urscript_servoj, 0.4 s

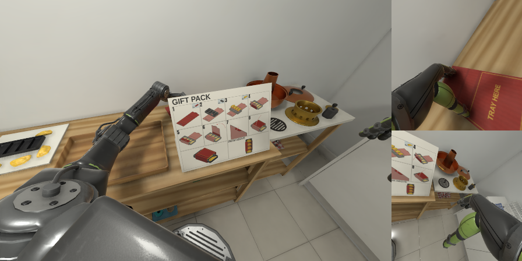R joints 96 67 -55 127 -96 102 -124, 390 -262 285, 0 0 -100, 100 0 0, 96, tips 15 -12 123, 21 106 124, 4 106 125, -13 107 122, -28 104 102. L joints 51 40 -32 66 40 -65 18, 644 403 14, 3 0 -100, -98 -18 -3, 96, tips 15 12 123, 21 -106 124, 4 -108 125, -13 -107 122, -28 -104 102. Torso joints 366. Base. Head 23 46. Camera 95 31 515, 63 27 -73, 40 -92 0
servoj([1.6731, 1.1650, -0.9632, 2.2207, -1.6742, 1.7755, -2.1603]) # right
rq_move(0) # right
set_thumb([0.015, -0.012, 0.123]) # right
set_index([0.021, 0.106, 0.124]) # right
set_middle([0.004, 0.106, 0.125]) # right
set_ring([-0.013, 0.107, 0.122]) # right
set_little([-0.028, 0.104, 0.102]) # right
servoj([0.8888, 0.7046, -0.5670, 1.1505, 0.6943, -1.1293, 0.3129]) # left
rq_move(0) # left
set_thumb([0.015, 0.012, 0.123]) # left
set_index([0.021, -0.106, 0.124]) # left
set_middle([0.004, -0.108, 0.125]) # left
set_ring([-0.013, -0.107, 0.122]) # left
set_little([-0.028, -0.104, 0.102]) # left
set_torso([0.366])
set_base([0.000, 0.000, 0.0000])
set_head([0.4096, 0.8113])

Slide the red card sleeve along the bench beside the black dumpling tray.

servoj([1.6729, 1.1624, -0.9645, 2.2184, -1.6760, 1.7760, -2.1608]) # right
servoj([0.7955, 0.7638, -0.5345, 1.2995, 0.5236, -1.2689, 0.6697]) # left
set_middle([0.003, -0.105, 0.126]) # left
